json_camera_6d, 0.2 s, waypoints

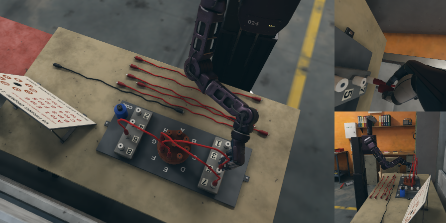R 202 195 1055, -68 56 47, 41 82 -39, 5, tips 11 26 105, 13 50 106, 6 38 53, -9 36 47, -18 35 43. Base. Camera 1178, -1 -41 -91
{"arm": {"position": [0.202, 0.195, 1.055], "rotation": [0.612, 0.074, 0.787, 0.407, 0.824, -0.394], "gripper": 0.005, "thumb": [0.011, 0.026, 0.105], "index": [0.013, 0.050, 0.106], "middle": [0.006, 0.038, 0.053], "ring": [-0.009, 0.036, 0.047], "little": [-0.018, 0.035, 0.043]}, "base": [0.000, 0.000, 0.000]}

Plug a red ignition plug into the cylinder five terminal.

{"arm": {"position": [0.203, 0.202, 1.073], "rotation": [0.639, 0.058, 0.767, 0.406, 0.821, -0.401], "gripper": 0.000, "thumb": [0.014, 0.041, 0.101], "index": [0.016, 0.034, 0.101], "middle": [0.006, 0.037, 0.053], "ring": [-0.009, 0.036, 0.047], "little": [-0.018, 0.035, 0.043]}, "base": [0.000, 0.000, 0.000]}
